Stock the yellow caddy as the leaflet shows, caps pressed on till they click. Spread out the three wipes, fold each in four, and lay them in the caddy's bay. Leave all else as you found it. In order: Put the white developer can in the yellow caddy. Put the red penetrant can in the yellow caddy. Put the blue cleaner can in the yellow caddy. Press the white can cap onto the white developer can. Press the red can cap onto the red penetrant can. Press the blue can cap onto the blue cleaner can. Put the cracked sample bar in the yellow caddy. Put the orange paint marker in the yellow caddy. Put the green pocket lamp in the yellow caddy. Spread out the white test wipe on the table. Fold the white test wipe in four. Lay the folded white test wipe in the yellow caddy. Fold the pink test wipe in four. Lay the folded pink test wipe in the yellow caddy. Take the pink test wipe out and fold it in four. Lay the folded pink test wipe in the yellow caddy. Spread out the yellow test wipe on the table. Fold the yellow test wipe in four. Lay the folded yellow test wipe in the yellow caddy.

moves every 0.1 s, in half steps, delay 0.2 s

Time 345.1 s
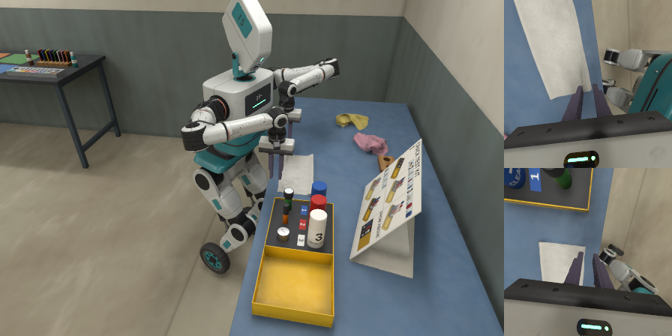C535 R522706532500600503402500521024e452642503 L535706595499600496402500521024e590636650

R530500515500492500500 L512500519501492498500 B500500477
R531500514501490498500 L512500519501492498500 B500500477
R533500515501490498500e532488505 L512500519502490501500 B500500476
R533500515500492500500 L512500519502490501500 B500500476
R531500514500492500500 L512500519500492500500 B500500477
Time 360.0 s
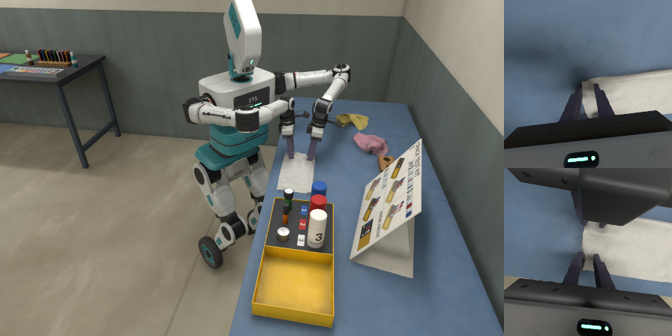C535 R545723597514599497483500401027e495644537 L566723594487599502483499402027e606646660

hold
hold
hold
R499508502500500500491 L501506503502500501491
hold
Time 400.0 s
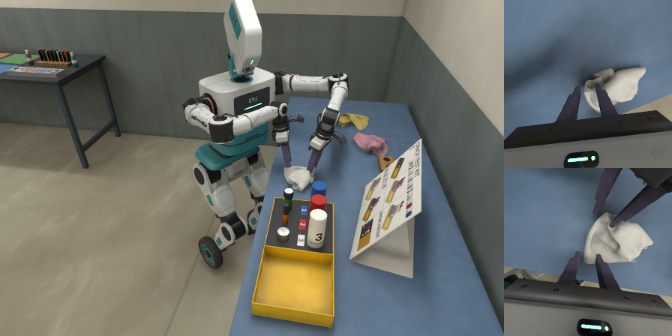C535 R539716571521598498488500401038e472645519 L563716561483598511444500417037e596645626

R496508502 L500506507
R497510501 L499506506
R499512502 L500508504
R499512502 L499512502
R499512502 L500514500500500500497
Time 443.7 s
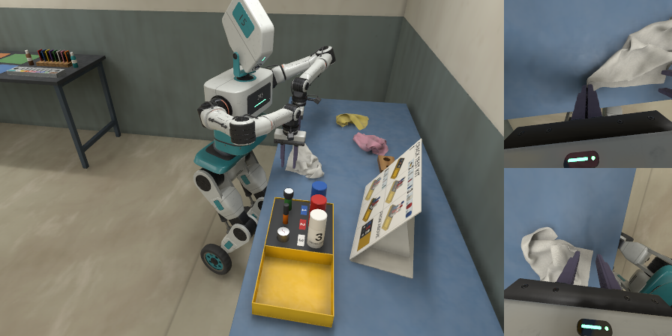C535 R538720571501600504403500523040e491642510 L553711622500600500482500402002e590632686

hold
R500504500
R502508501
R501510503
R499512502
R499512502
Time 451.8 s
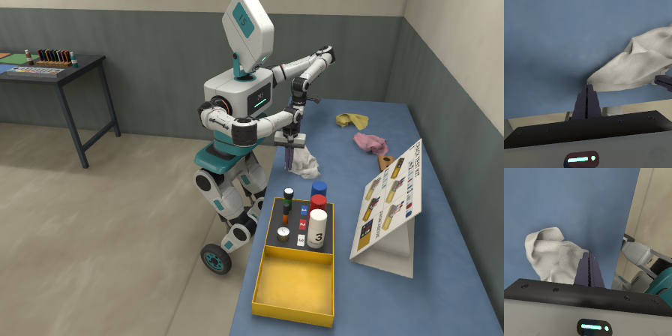C535 R539722571501600503403500522002e492643511 L553711622500600500482500402002e590632686

R510470492502498501500 L502492501
R510468492501498498500e493484500 L502492501
R508468491501498498500e494480503 L503492502
R508470491500498500500 L503492502
R511472490500496500500 L503490502
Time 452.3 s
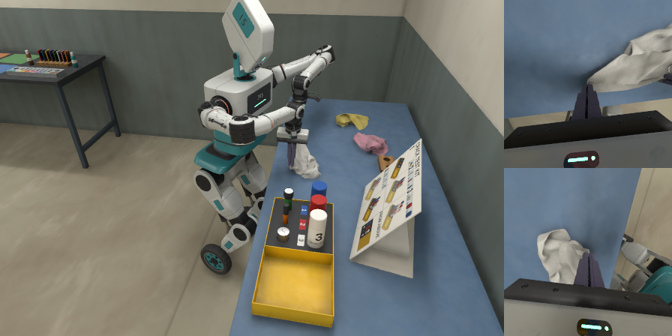C535 R541715569501600504402500520002e491640510 L553709622500600500482500402002e590631687

R512468491 L504488500
R513464489 L507484500
R519462488501498498500 L516474500501500498500
R525458485500498496500 L524464498500500496500
R529454482499500495500 L530456497500500496500
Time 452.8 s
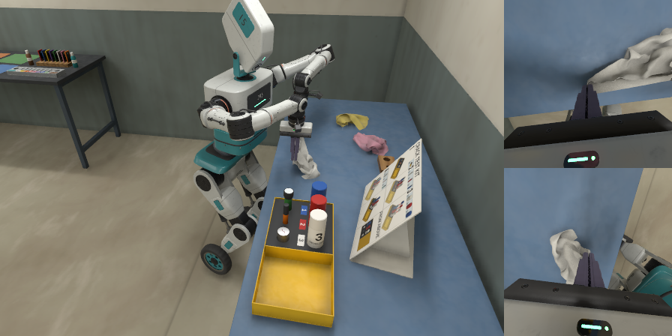C535 R545705566501600505402501518002e489636511 L555705622500600500482500402002e589629689

R531450479497500494500 L534452497501500494500
R534448478497502494500 L535450495500500493500
R534448478496502495500 L535450495501500491500
R534450478496500495500 L538450499502500492500e488476505
R533452475494500494500 L537450501504500493500
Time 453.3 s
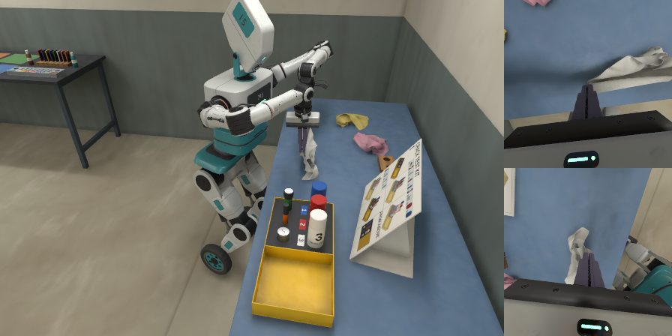C535 R553692563507600506402506518002e490632513 L564692620506600497482498402002e587625692

R531450474495502493500 L535450500504500493500
R532450473495502493500 L537450501502500492500
R535450472495502493500e504474516 L538452502502500492500
R537450473495502493500 L540452503505500491500
R537452476495502493500 L541452501503498490500
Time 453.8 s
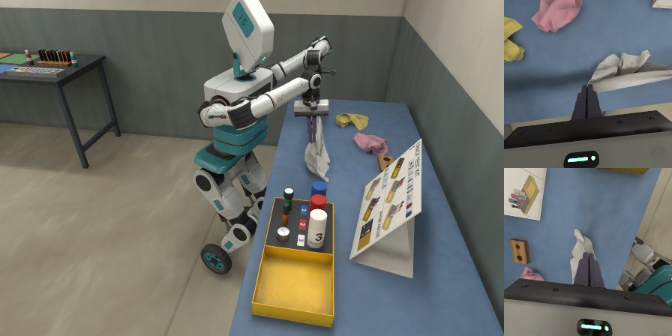C535 R562678559513599505402512517002e492627516 L573677617511599495482497402002e584621692

R540454475493502492500 L544454500504498489500
R542454476494502490500 L546454501504500489500
R542454476494502490500 L546454501503500488500
R542454476494504490500 L547454502503498488500
R542454476494504490500 L547456502504498489500e482470494
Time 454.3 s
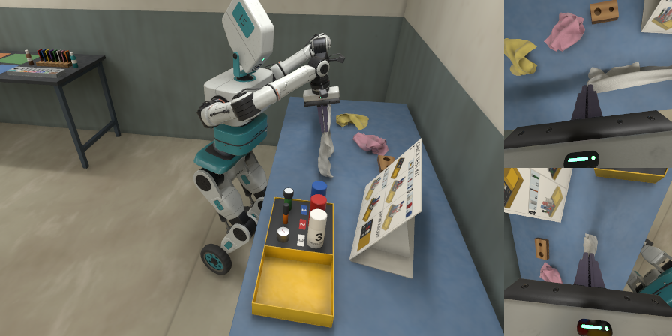C535 R573664556521597506403520516002e495622522 L584664615519598494482498402002e582617690

R543454474495502488500 L546456501504498489500e475462495
R543452474495502488500 L546452501503498488500e479472492
R543452474494504490500 L548452500503498488500e486482487
R543454474494504490500 L550454501503498488500e489482487
R537458476494502490500 L543458502503498488500e484478491
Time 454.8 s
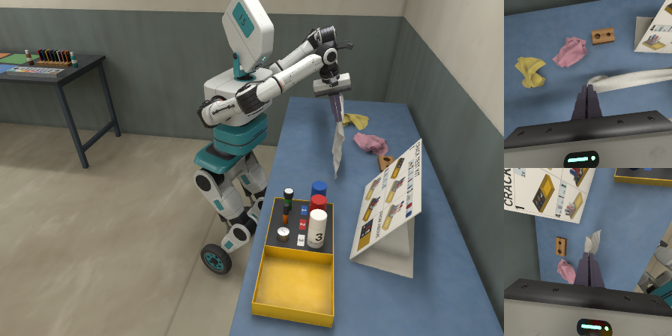C535 R585651553531595506406530516002e500618528 L596651612529596492482498402002e578610688

R532466477496502491500 L535464504504498489500e479476492
R522476478495504493500 L526476506e485482494
R514486480 L519486507503498495500
R507494481 L511494509
hold
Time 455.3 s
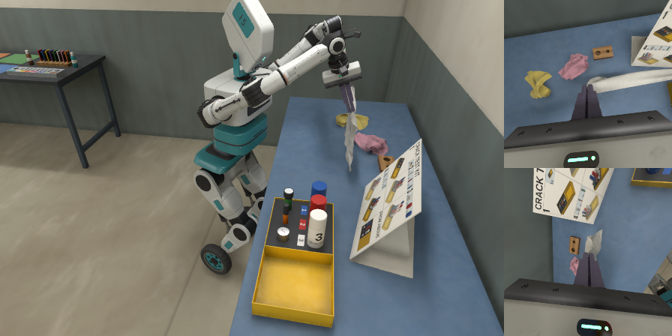C535 R594641552538592506408537515002e504616534 L604642610535593491481498402002e575606686

hold
hold
hold
hold
hold
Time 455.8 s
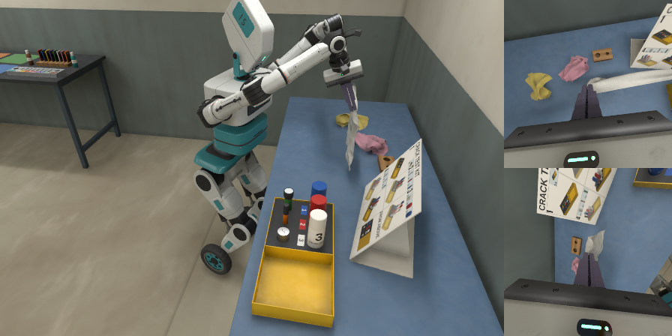C535 R594641551539592506409537515002e504616534 L605641610536593491481498402002e575606686

hold
hold
hold
hold
hold
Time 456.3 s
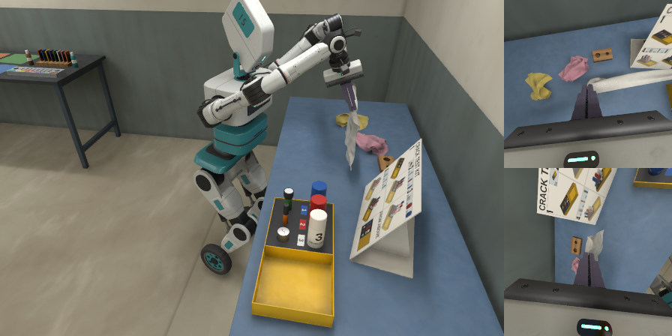C535 R594641551539592506409537515002e504616534 L605641610536593491481498402002e575606686

hold
hold
hold
hold
hold
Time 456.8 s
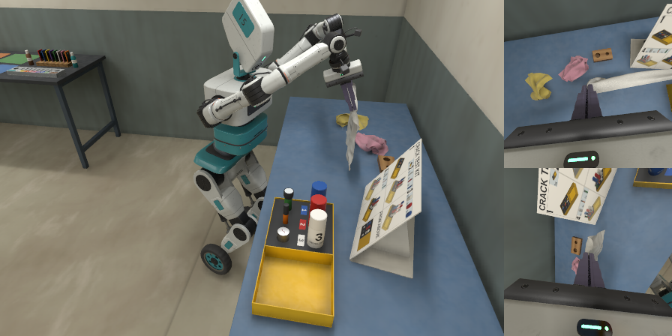C535 R594641551539592506409537515002e504616534 L605641610536593491481498402002e575606686

hold
hold
hold
hold
hold
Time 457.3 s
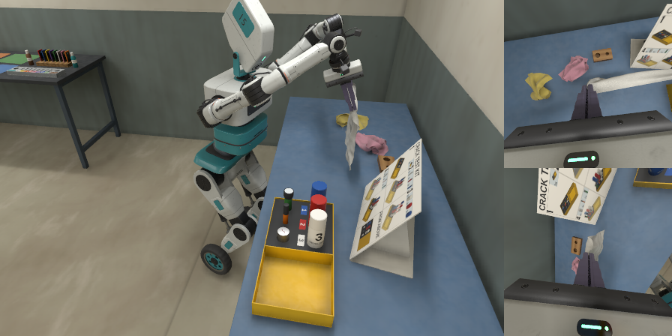C535 R594641551539592506409537515002e504616534 L605641610536593491481498402002e575606686

hold
hold
hold
hold
hold
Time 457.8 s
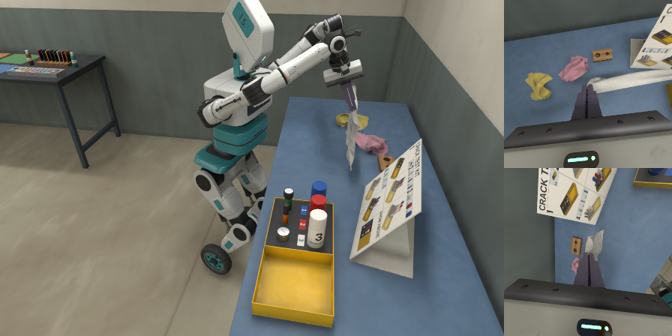C535 R594641551539592506409537515002e504616534 L605641610536593491481498402002e575606686

hold
hold
R499502486 L506502510
R502504485 L507504508
R505508487 L509508505
R509512489 L512512503
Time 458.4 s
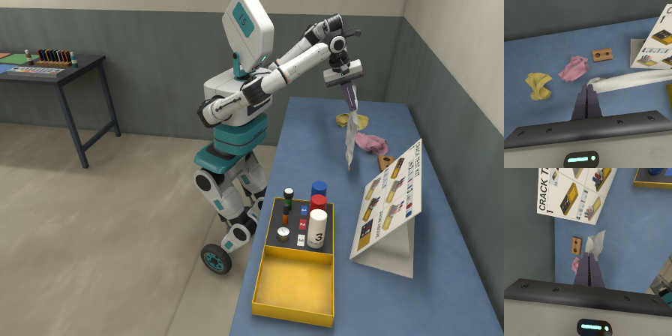C535 R594641551539592506409537515002e504616534 L605641610536593491481498402002e575606686

R511512493 L514512499
R510510494 L510510499
R506508494 L507508500
R503504495 L503504502503498499500
hold
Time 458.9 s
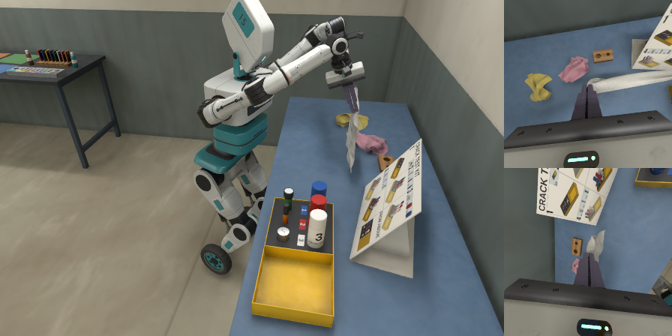C535 R597643551538592505409537516002e506616535 L607643609536593492482499402002e576607685

hold
R500502496
hold
hold
hold
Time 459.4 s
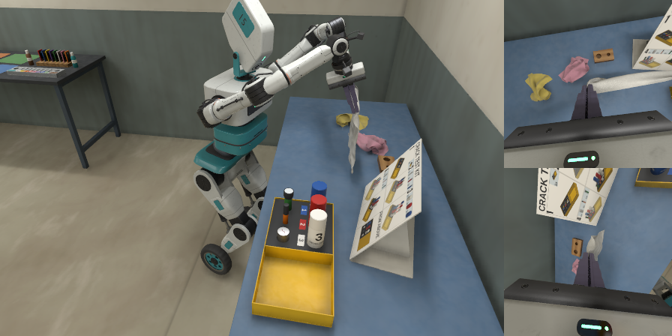C535 R597643551538592505409537516002e506616536 L607644609536593493482499402002e576607684

hold
L503502502
R503508495 L506508501
R508514493 L509514501
R516524493499502502500 L515524502502498501500
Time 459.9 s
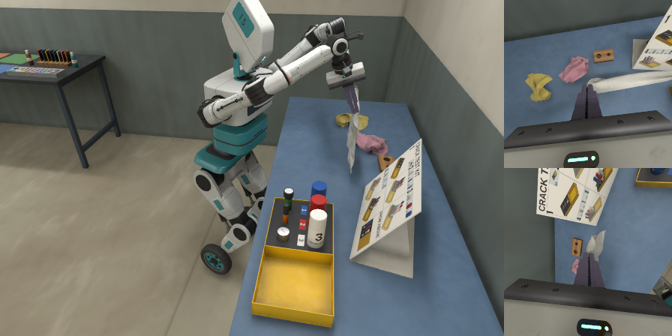C535 R597644551538592504409537516002e506617535 L608644609537593493482499402002e576607684

R518532492500502504500 L521532500502498504500
R518538492 L522538499502500504500
R517540491500500504500 L517540498502500504500
R506540494499500506500 L503540502501500505500
R492542498499502506500 L494540506501500505500
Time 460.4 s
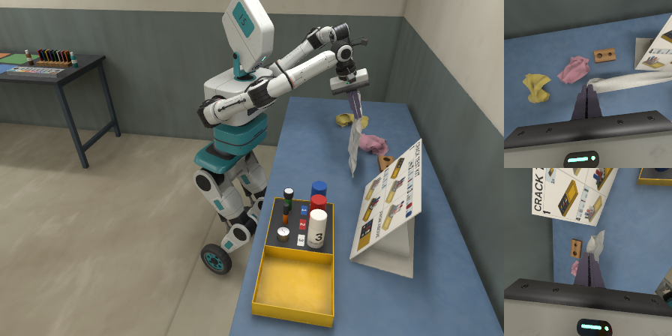C535 R601651551536593505408535516002e510620537 L612651608534594493482500402002e579611684

R482540499500502504500 L484540507501498505500
R475540499501500505500 L477538507503498506500
R472540500500500507500 L474540508503500506500
R472540500500502507500 L474542508503500506500
R472542500500502507500 L473540507503500506500
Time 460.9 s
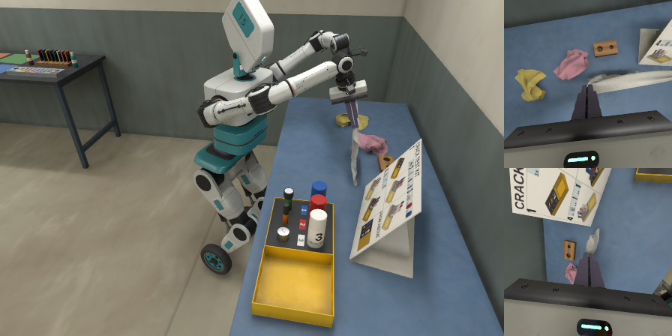C535 R597662551531595506406530516002e508624531 L608661609529596494482499402002e581614686

R469542501499502509500 L473540507503500506500
R467542501499500509500 L469542510503498506500e502506508
R466542503500500507500 L466542510503498506500
R461542503499502506500 L462542510503500506500
R459544504498502508500 L460544509502500508500
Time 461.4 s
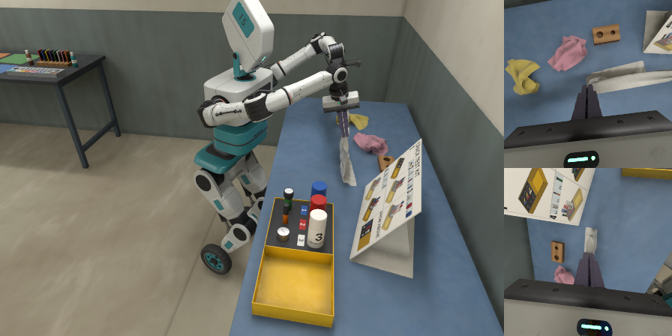C535 R589672553525597507404524517002e504629524 L600672611523597495482500402002e583617688

R459544504499500509500 L459542511502500508500
R459544504500500507500e478510478 L459542511503500506500
R457544503500502507500 L457544510503500506500
R456542504499502509500 L459544511503498506500
R458544505499500509500 L459542511503498506500
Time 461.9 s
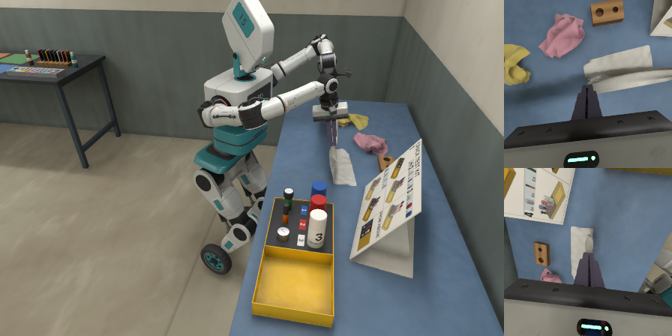C535 R579683555520598507403518517002e498632518 L589683612518598496482500402002e584620690

R459544504499500506500 L459542511502500508500
R459542504499500506500 L457544510502500508500
R458542505499500509500 L458544513503500506500
R456544504499502509500 L459544511503500506500e503506495
R456544504500502507500 L459542511503500506500
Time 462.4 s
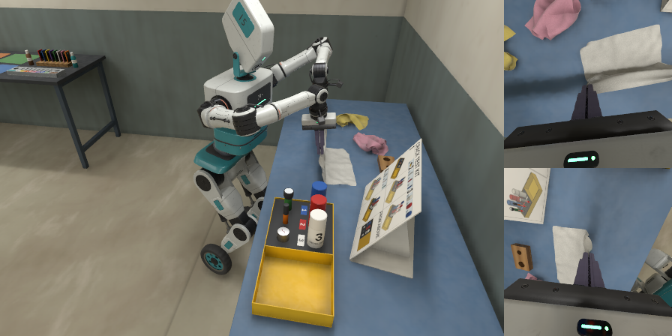C535 R567694557514599507402512517002e494636513 L577695614511599497483499402002e586623689

R456544504500500507500 L457542510503500506500
R459542504499500509500 L457542510502500508500
R459542504498500508500e489508491 L458542513502500508500
R458544505498500508500e487508490 L458544513503500506500
R456542504500500507500 L457542510503500506500
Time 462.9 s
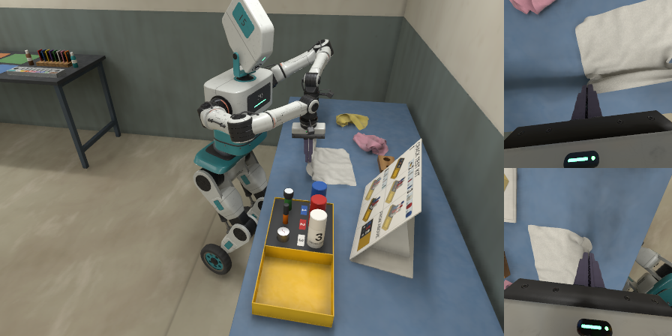C535 R556706558507599507402506517002e489640510 L566706616505600498483499402002e588625687

R458540505500502507500 L459540511503500506500
R460534505 L462534510
R463530504498500503500 L462530510501500503500
R464524502498500503500 L464522509
R466518503 L467518509
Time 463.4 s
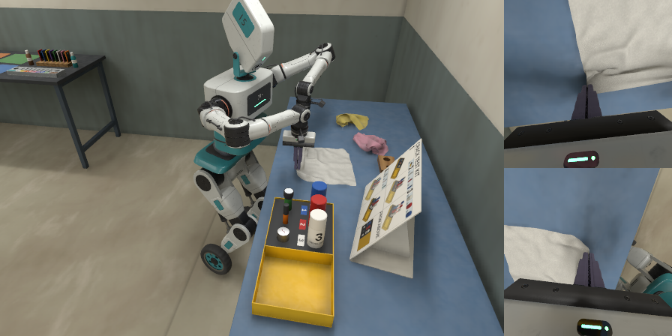C535 R545715560503600507402501518002e485643507 L556716618501600499483500402002e589628682

R467516504497500501500 L466516510
R467516504 L469516510
R470514503 L472514509
R474512501 L474512508
R481510501496500502500 L482510508
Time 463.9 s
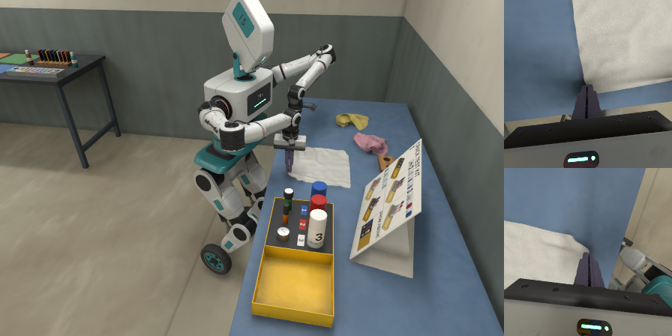C535 R536720562502600506402501517002e481645505 L547720620500600499483499402002e589628677

R488506500 L490506506
L494504506
hold
hold
R499502497500500500500
